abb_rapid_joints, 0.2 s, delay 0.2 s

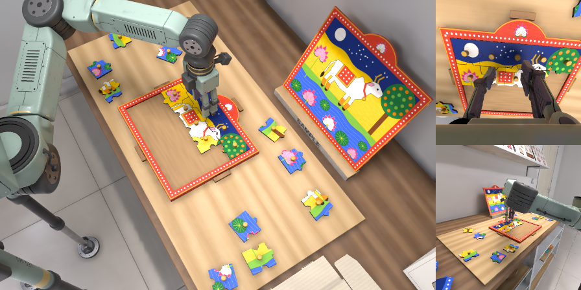R joints -62 106 80 111 72 93 -56, 670 32 900, 0 0 -100, 9 -100 0, 50. Torso joints 592. Base. Camera 406 -505 1764, 24 41 -88, 87 -50 0
MoveAbsJ [-62.4,105.5,79.8,111.2,71.7,93.3,-56.2], vmax, fine, tool0;
g_MoveTo 50.1;
Set_torso [591.9];
Set_base [0.0,0.0,0.0];

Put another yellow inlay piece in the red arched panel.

MoveAbsJ [-65.8,103.6,82.6,95.3,75.7,95.9,-36.6], vmax, fine, tool0;
Set_base [0.1,0.0,0.0];
